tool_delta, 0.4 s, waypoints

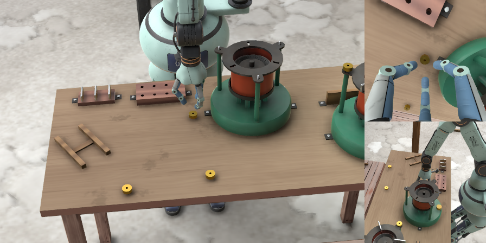R -26 1217 1496, 0 100 -1, 100 0 -3, 39, tips 0 -28 147, 24 14 147, -23 13 147. Base. Camera 1289, -3 66 75, 100 5 0

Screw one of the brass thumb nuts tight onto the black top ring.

R500500524500502489501t500500500i500500500m500500500 B500500500
